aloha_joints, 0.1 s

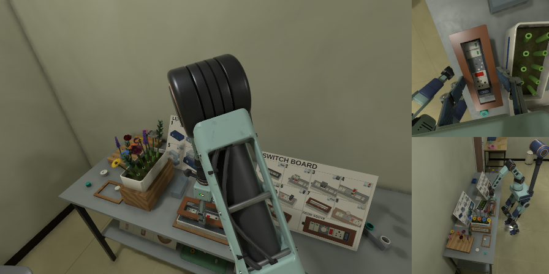R joints -27 33 -21 121 22 30 105, 437 63 876, 0 0 -100, 90 -43 0, 85. Torso joints 382. Base. Camera 8 123 1536, 81 -11 -57, -14 -99 0
[-0.468, 0.572, -0.368, 2.104, 0.392, 0.529, 1.827, 0.61, 0.382, 0.000, 0.000, 0.000]

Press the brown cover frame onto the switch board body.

[-0.445, 0.608, -0.337, 2.109, 0.423, 0.481, 1.801, 0.54, 0.382, 0.000, 0.000, 0.000]
